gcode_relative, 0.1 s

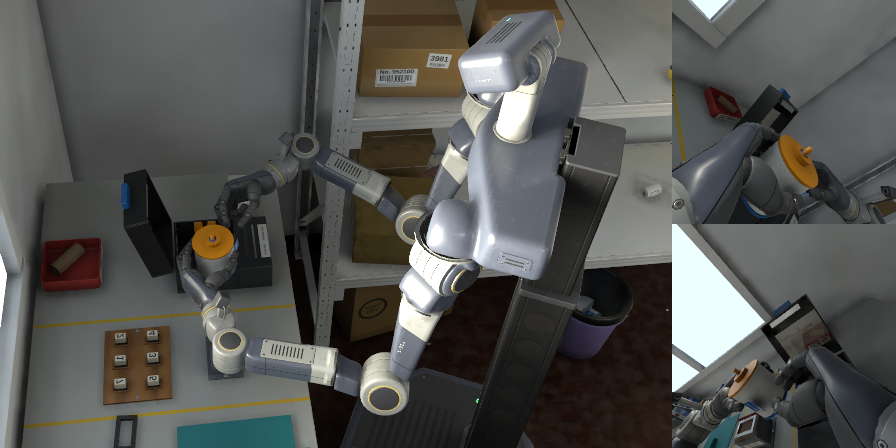R 546 59 175, -17 95 -25, 99 16 -3, 16, tips 15 31 124, 24 62 126, 6 62 125, -10 40 66, -22 39 59. L 550 156 180, 2 -100 4, -100 -2 -1, 74, tips 14 -5 124, 20 -94 126, 4 -94 126, -12 -95 122, -28 -91 109. Base. Camera 28 1259 1549, 16 -67 -72, -95 -31 7

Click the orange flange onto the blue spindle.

T1 G91 G1 X-1.8 Y1.6 Z-0.5 A0.0 B0.0 C-0.8 S15.8
T2 G91 G1 X0.0 Y0.0 Z0.0 A0.0 B0.0 C0.0 S59.4
